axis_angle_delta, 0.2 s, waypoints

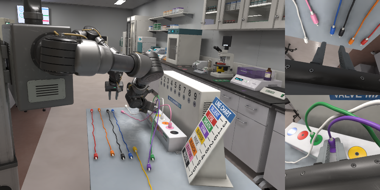R 686 64 95, 87 21 -45, 23 -97 0, 15. L 551 339 112, 16 42 -90, -94 35 0, 32. Base. Camera -117 -952 519, 55 79 -25, 83 -56 5

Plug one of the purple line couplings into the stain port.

right position: -0.1 0.0 -2.1; rotation: -0.32 0.94 0.08 2.9; gripper: 0.0
left position: 0.3 0.1 -0.2; rotation: -0.09 1.00 -0.01 0.2
base: 0.0 0.0 0.0
